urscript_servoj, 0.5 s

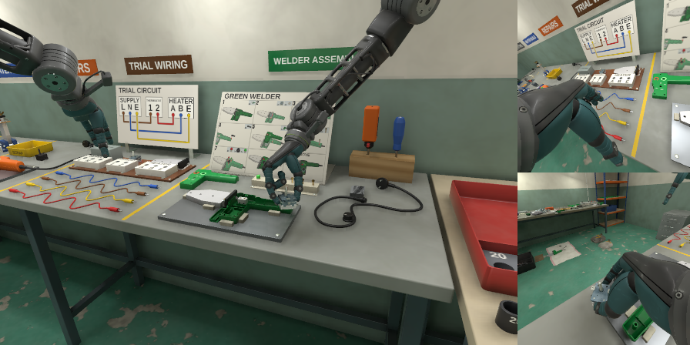R joints 38 43 -117 96 -74 31 120, 60 -123 86, -57 -7 -82, -12 99 0, 19, tips 15 23 124, 16 69 125, 7 45 63, -10 43 56. L joints -56 62 -15 130 -28 -44 100, 223 300 195, 5 -14 -99, -97 -25 -1, 96, tips 15 12 123, 21 -106 124, 4 -106 125, -13 -107 122. Torso joints 637. Base. Camera -571 6 399, 93 -10 -36, -13 -99 -4
servoj([0.6718, 0.7420, -2.0384, 1.6721, -1.2892, 0.5414, 2.0950]) # right
rq_move(206) # right
set_thumb([0.015, 0.023, 0.124]) # right
set_index([0.016, 0.069, 0.125]) # right
set_middle([0.007, 0.045, 0.063]) # right
set_ring([-0.010, 0.043, 0.056]) # right
servoj([-0.9687, 1.0897, -0.2604, 2.2761, -0.4961, -0.7674, 1.7499]) # left
rq_move(0) # left
set_thumb([0.015, 0.012, 0.123]) # left
set_index([0.021, -0.106, 0.124]) # left
set_middle([0.004, -0.106, 0.125]) # left
set_ring([-0.013, -0.107, 0.122]) # left
set_torso([0.637])
set_base([0.000, 0.000, 0.0000])

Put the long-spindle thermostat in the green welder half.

servoj([0.5662, 0.8443, -1.9510, 1.7340, -1.1898, 0.2937, 2.1548]) # right
rq_move(245) # right
set_thumb([0.018, 0.039, 0.121]) # right
set_index([0.017, 0.054, 0.122]) # right
set_base([0.000, 0.000, 0.0001])
